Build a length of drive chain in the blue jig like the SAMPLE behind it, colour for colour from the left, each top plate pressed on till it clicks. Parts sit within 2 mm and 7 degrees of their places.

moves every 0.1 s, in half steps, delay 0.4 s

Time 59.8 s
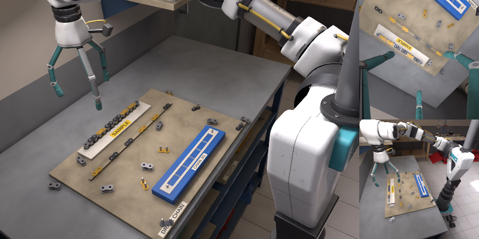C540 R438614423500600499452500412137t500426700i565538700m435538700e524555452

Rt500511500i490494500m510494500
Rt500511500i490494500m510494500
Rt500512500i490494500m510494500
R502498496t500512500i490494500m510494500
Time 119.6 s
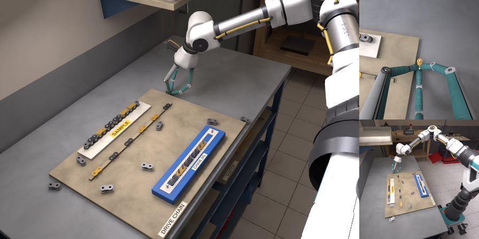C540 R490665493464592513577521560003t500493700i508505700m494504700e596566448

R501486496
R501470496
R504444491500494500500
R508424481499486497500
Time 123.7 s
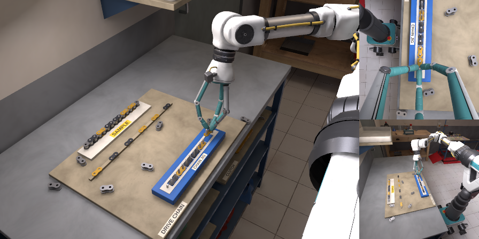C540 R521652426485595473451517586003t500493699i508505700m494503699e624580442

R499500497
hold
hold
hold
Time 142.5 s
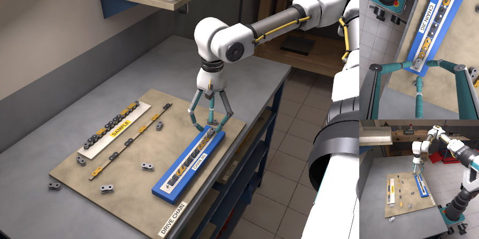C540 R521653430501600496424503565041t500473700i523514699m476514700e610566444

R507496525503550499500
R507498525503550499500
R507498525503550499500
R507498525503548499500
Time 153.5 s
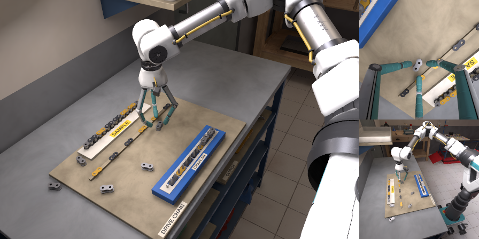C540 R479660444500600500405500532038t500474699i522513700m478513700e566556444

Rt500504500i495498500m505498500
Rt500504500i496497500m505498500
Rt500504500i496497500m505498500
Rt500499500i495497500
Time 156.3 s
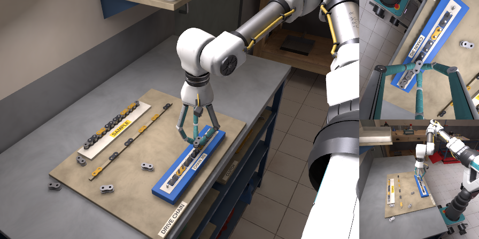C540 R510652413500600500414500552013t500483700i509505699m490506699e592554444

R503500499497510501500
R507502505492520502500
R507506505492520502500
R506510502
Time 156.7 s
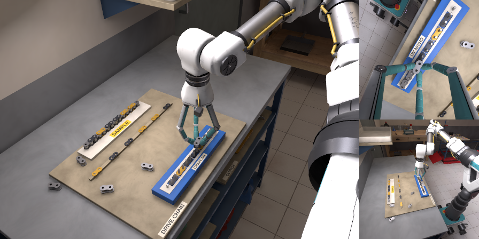C540 R510652413500600499414500552012t500484699i508505699m490507699e592554444

R503516499
R502522497
R501524498
R501522496
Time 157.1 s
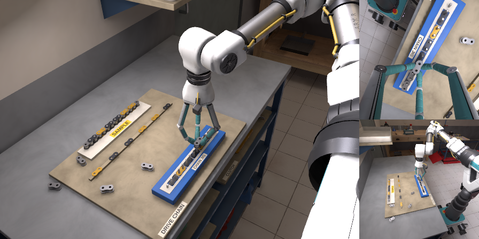C540 R510653414499600496419502559012t500484699i508505699m490507699e594555444

R499514497
hold
hold
hold
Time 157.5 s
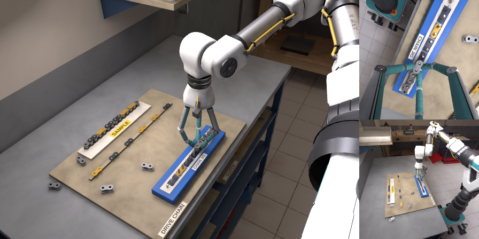C540 R511657414499600495420502560012t500484699i508505699m490507699e594557445

Rt500505499i500498500m501495499
Rt500502500i500499500m500498500
Rt500499500i501500500m499500500
Rt500499500i502501500m499501500
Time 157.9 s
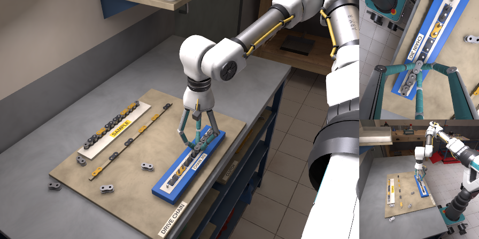C540 R510658414499600495420502560013t500483700i508505699m490507699e594557445

Rt500498500m498501500
Rt500498500i503502500m497501500
Rt500494499i507504500m492504500
Rt500490499i513507500m485507500
Rt500493500m485508501
Rt500498500m487506500
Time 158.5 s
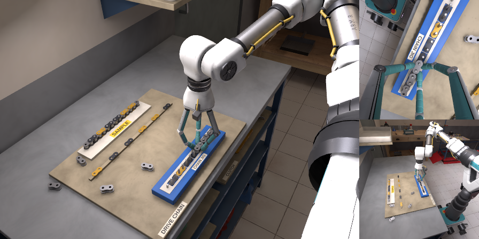C540 R510658414499600495420502560016t500481700i510506699m490508699e594557445

Rm491505501
R499488497t500501500
R499476497m496502501
R498466496500502500500m501499500
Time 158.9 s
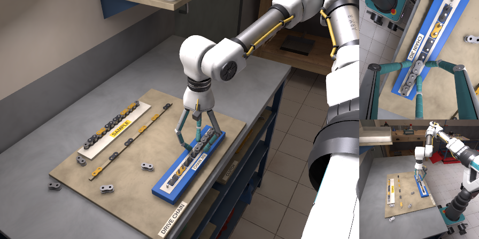C540 R510658414499600495420502560040t500472699i522513699m477513699e594557445

R496462495502506501500m505497500
R486470493501518498500m506497500
R475482487501530498500e473482496
R460490484501540498500e455478495
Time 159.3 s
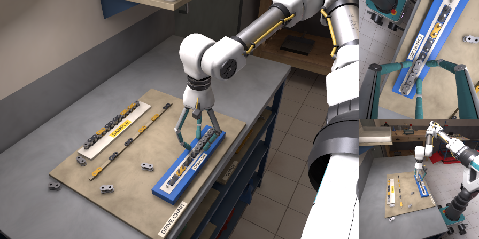C540 R510657414499600495420502560046t500473699i523513699m470517700e594557445

R450496480501546498500e443476495
R444498479501550498500e432476492
R443498477501552498500
R441498476503552499500
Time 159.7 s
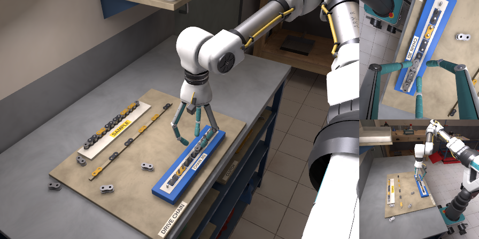C540 R508652413499600496427502568041t500473699i523513699m476514699e593554444

R444498476503552499500
R442498475503552499500
R444498476503552499500
R441498476503552499500
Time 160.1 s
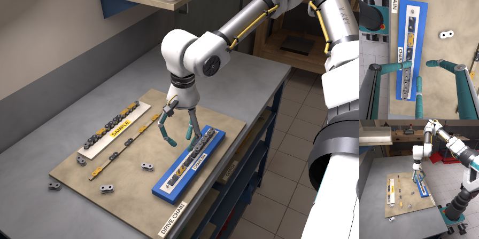C540 R499652410499600497448502585041t500473699i523513699m476514699e582549443

R443498477503552499500e439502490
R443500477503552499500e443518497
R443504477502552501500e443518495
R444518479502552501500e437514488
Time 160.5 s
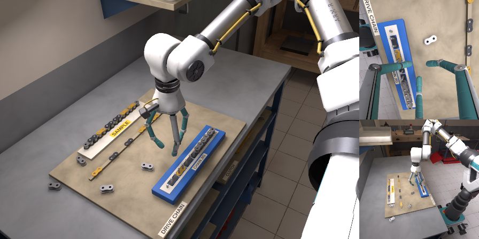C540 R490652407500600499474501597041t500473699i523513699m476514699e570544439

R447530478502550501500e441522493
R458534480502544501500e448536501
R469530486502534501500e462538505
R482520490500522500500
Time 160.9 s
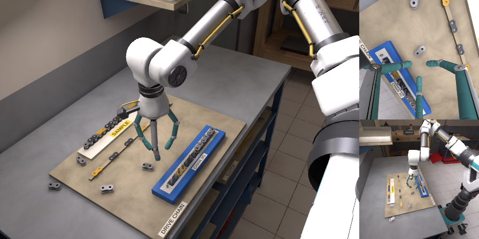C540 R481653404500600500503500600041t500473699i523513699m476514699e560544437

hold
hold
hold
hold
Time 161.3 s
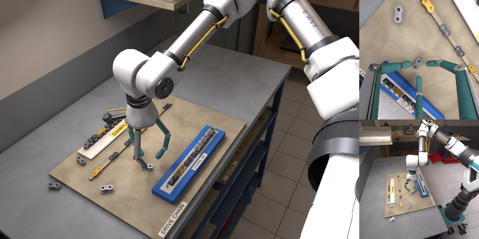C540 R474658401500600501526499597041t500473699i523513699m476514699e551548436

R502508497t500502500i499499500m502499500
R503518495t500505500i497498500m504497500
R505526496
R503526495t500504500i497498500m504498500
R502520497t500504500i497498500m504498500
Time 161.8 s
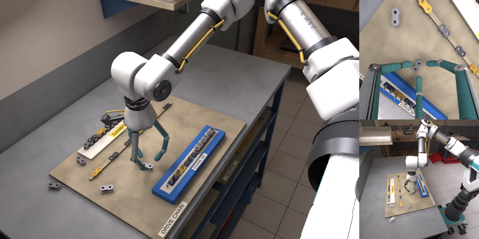C540 R473659401500600500529499596041t500473699i523513699m476514699e549549436

R501512498t500504500i497498500m504498500
R501506498t500504500i497498500m504498500
Rt500504500i497498500m504498500
Rt500504500i497498500m504498500
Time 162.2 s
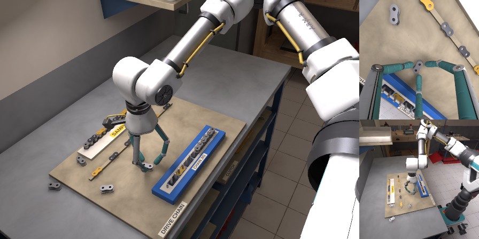C540 R474663401500600500529499596032t500478699i520511699m480511699e548550437

R499500497t500504500i497499501m504498500
Rt500499500i496498500m505497500
Rt500499500i501501500
hold
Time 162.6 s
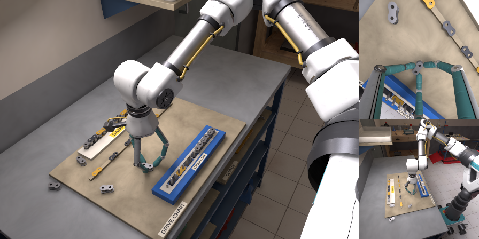C540 R474664401500600500529499596024t500483699i517509699m484509699e548551437

R499500497499500502500m506497499
hold
hold
R502488497500492500500m506497499
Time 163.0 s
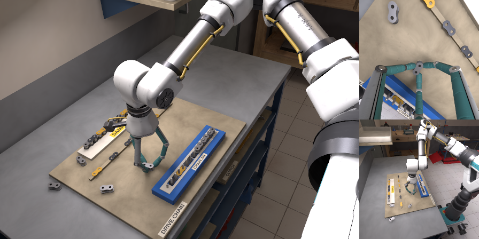C540 R474664401500600501529499596021t500484700i514508700m485509700e548551437

R508474498500484500500t500503499i497498499m504497498
R520448499502472501500t500507498i493496498m506496498
R533430501502462501500m504496498
R540432501500454500500m504495498e563484514
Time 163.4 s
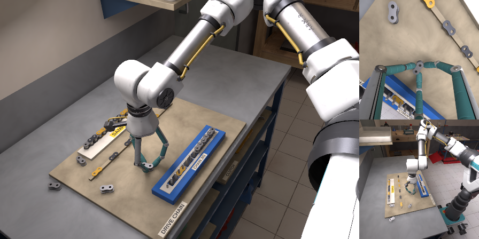C540 R474664401500600500529500596021t500484700i516510699m486508700e548551437

R544448503500452500500t500506498i500498500m503493498e557496515
R545468502500450500500e554506518
R547482503501450498500m503492498e550514520
R547492503501450498500e546514517
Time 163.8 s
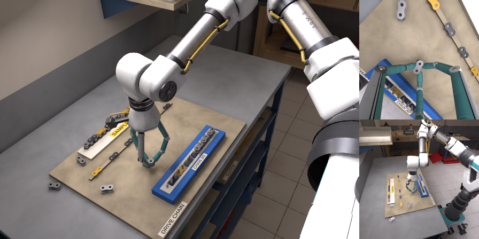C540 R476658401500600501517500599015t500485699i511507698m490508699e552548437

R547496503501452498500e546516517
R544498503499452497500
R547498503499450497500
R547498503500450500500
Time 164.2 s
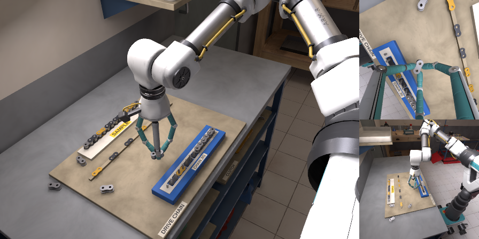C540 R483652402499600500490500599014t500485699i511507698m490508699e561548440

R547498503500450500500
R547498503500452500500
R547498503501452498500e553522515
R545498502501450498500i502498500m502492498e549528514
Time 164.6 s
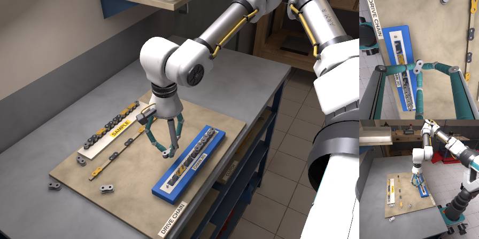C540 R490652403500600500467500594014t500485699i511507698m490507699e568550442

R542498502501452498500e545526512
R533500501498458499500
R524502500500466500500
R516502499
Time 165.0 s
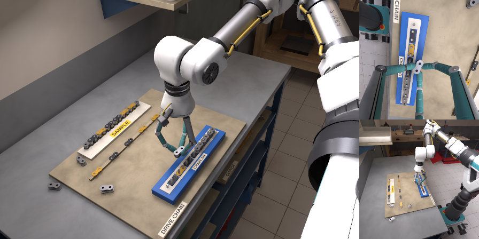C540 R498652404500600500440500580014t500485699i511507698m490507699e576552444

hold
R504498498501496498500
hold
R499498497
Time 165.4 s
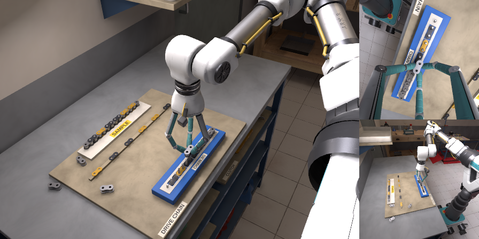C540 R504652405500600500422500563015t500484699i511507698m490507699e582555445

R499498497500500500500
R501498498499502502500
R505500503489510509500
R509502508483516515500
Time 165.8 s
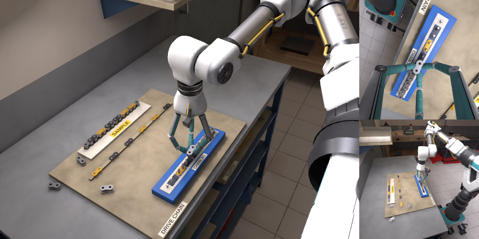C540 R505652405500600501419500559015t500484699i511507698m490507699e583556445

R509506508483516515500
R507510505
R502516501i502497500m503494498
R499522497499502502500
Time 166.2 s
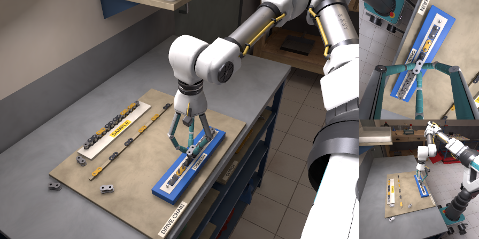C540 R505653405499600499420500560015t500484699i511507698m490507699e584556446

R501524496
R501522496
hold
R499506497
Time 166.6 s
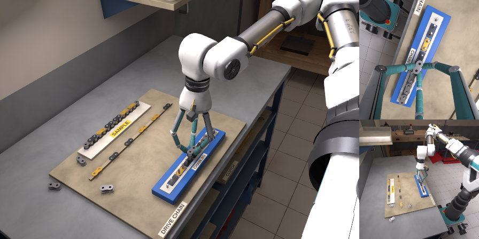C540 R505655406493599492424500565015t500484699i512506698m490507699e593562447

hold
hold
Rt500505498i501499500m501495499
Rt500502500m500498500
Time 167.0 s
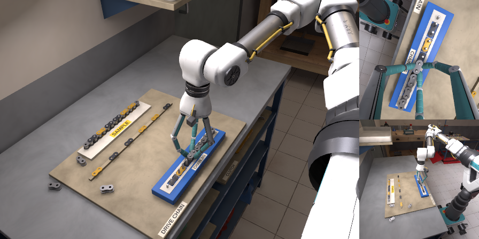C540 R505658406492599492425500566015t500484699i512506698m490507699e592563447

Rt500499500i501500500m499500500
Rt500499500i501501500m499501500
Rt500498500i502501500m498501500
Rt500498500i503502500m497501500
Rt500494500i506503500m492504500
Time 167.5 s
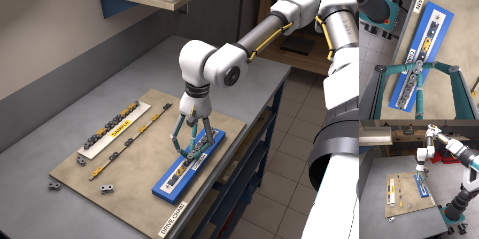C540 R505658406492599492425500566015t500484699i512506698m490507699e592563447

Rt500489500i509505501m486507501
Rt500492500i507505501m485507501
Rt500497500m486506502
R501498498m488505502
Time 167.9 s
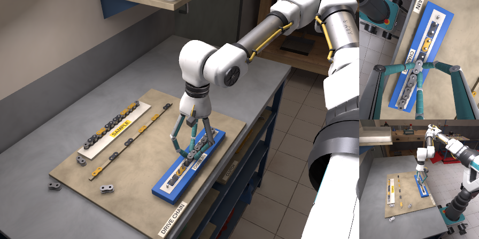C540 R505658406492599492425500566019t500481699i514507698m489508698e592563447

R501488498i501501500m490504502
R501474498m491504502
R501448498
R499424497m504498500e522484493
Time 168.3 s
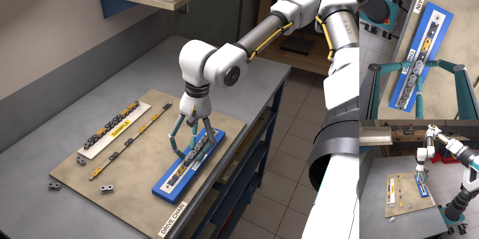C540 R505658406492599492425500566040t500472700i522513699m479513698e592563447

R499412497m507497499
R501418496m507497499
R501440496
R499462497m502499500
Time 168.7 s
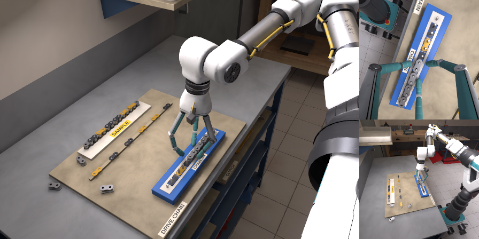C540 R505655406492599492425500566047t500473699i523513699m469517700e593562447

hold
hold
hold
hold
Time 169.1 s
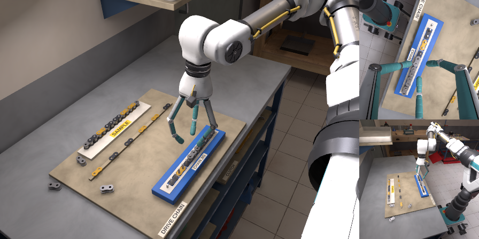C540 R505643406492599492425499566042t500473699i523513699m476514699e595558445

hold
R501496498
R503496502
R504494508502502501500
R507492515
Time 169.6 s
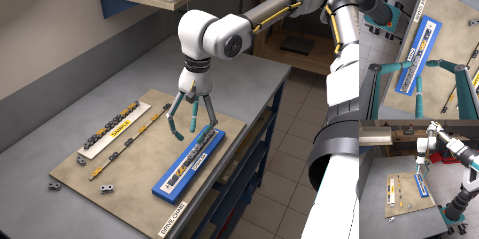C540 R505641406492599492425500566041t500473699i523513699m477514699e595557445

R507490522501504503500e530510499
R510488528501504503500e537506496
R513486534502506504500e541508494
R516486540502508504500e545514495
R520484545502508504500e551516494
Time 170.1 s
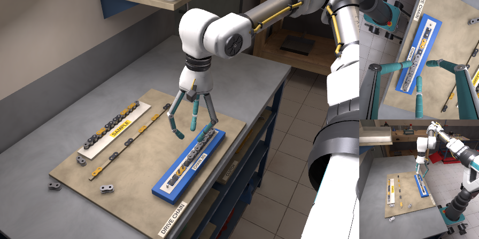C540 R506640407492599492425499566041t500473699i523513699m477514699e597557445

R522484549502508504500e553518493
R524482553501508506500e557522491
R527484553499508504500e560526490
R529484554498508506500e560536490
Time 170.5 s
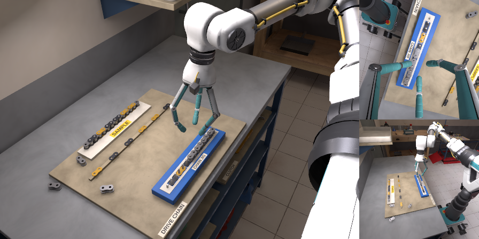C540 R507639412490599493427498568041t500473699i523513699m477514699e602558444

R530486555497508508500e561542489
R531488553497508508500e561546489
R532492549496506509500e558556489
R528496544493504510500e553560490
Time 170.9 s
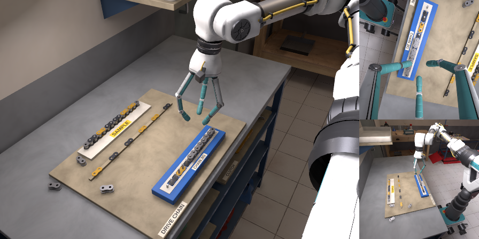C540 R511636421487599493430495572041t500473699i523513699m477514699e610561443

R526500540492502512500e547572491
R521504534490500510500e541578494
R515508527489498512500e532582493
R507512522488494514500e523588499
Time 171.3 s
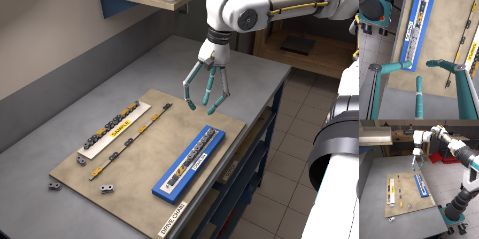C540 R515635429483598492433494574041t500473699i523513699m477514699e620567441

R500514514488492514500e516590499
R491518506487488515500
R480518498487484515500
R469516488487480515500
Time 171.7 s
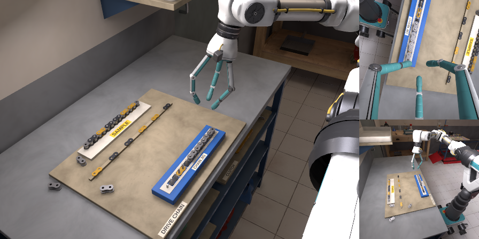C540 R519635436476596487435494575041t500473699i523513699m477514699e627578440

R459514482487476515500
R448514474489472516500
R438510467491468516500
R431506459493466517500
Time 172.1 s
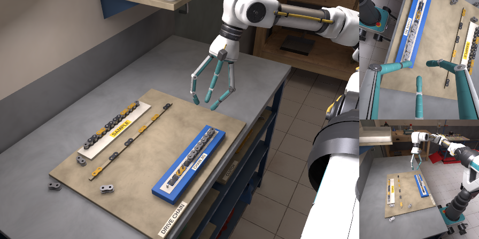C540 R517638438469592478431494572041t500473699i523513699m477514699e629589440

R424500452494462515500
R418496446497458515500
R413492443500454514500
R409490438504452515500
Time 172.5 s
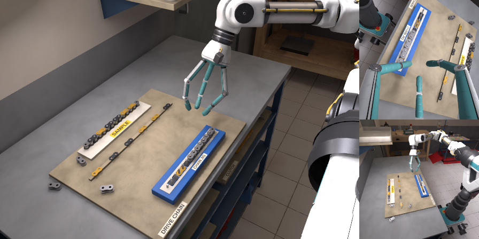C540 R510640434466588467421492561041t500473699i523513699m477514699e625575440

R409486435507450515500
R409482435511448515500
R411478436514446515500
R415476436518444513500
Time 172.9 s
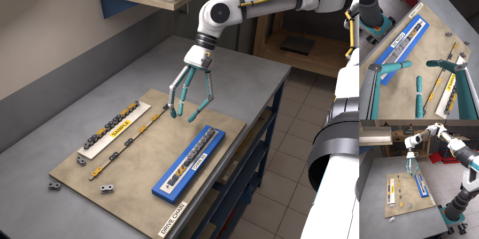C540 R498640426468585458410487542041t500473699i523513699m477514699e610559442

R419474437520444509500
R424472441523446509500
R428470443524448507500
R434468447527450507500
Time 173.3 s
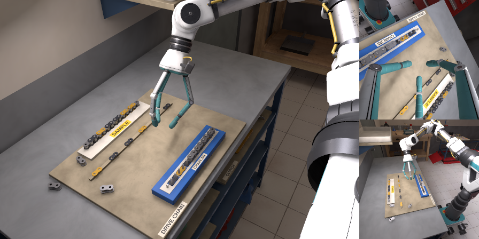C540 R483638416474585454403479515041t500473699i523513699m477514699e590550443

R441466452528452505500
R446466455529454503500
R452466460529458500500
R458466466530462499500
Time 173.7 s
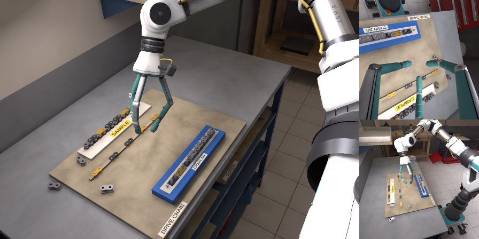C540 R472634407484589458405474483041t500473699i523513699m477514699e572544439

R463466469530466499500
R467466474529468500500
R472468481527472499500
R475470487524476500500
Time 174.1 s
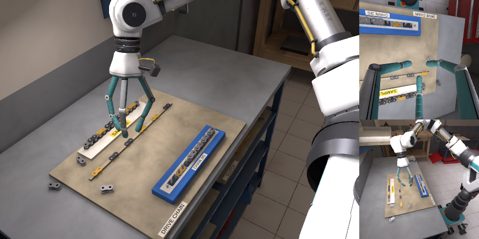C540 R463630401492595469414478455041t500473699i523513699m477514699e558538433

R478472490523480499500
R482474490518482498500
R486478493516486499500e450632534
R488482496514488497500
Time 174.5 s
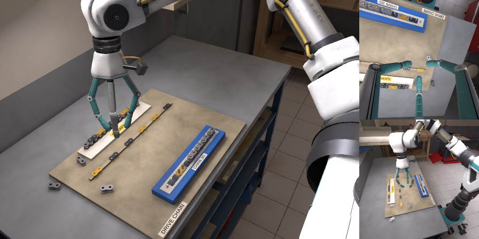C540 R458625398497599484424487437041t500473699i523513699m477513699e548540431

R492484497511492498500e439644507
R495484494509494497500e447614500
R496492492508496496500e446610497
Re449604496
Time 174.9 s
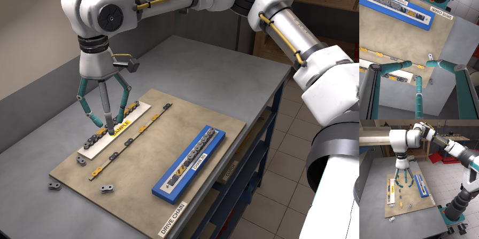C540 R454621397499600494431495428041t500473699i523513699m477514699e540557436

Re451588493
Re454582493
Re454582493
Re454582493
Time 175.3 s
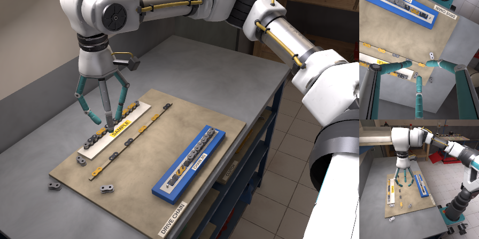C540 R454620398497600498434496425041t500473699i523513699m477514699e538564437

Re454582493
Re454582493
Re454582493
Re454582493
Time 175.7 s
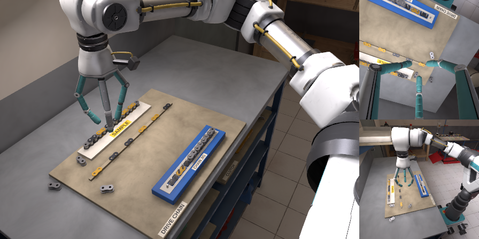C540 R454619398497600498434496425041t500473699i523513699m477514699e538564437

Re502500501
Re502500501
R501498498500500500500
R503496502
R506496509503502499500
R512494518504506501500
R518492530507508500500
R525488541507510500500e538480512
R534486553507512500500e547472513
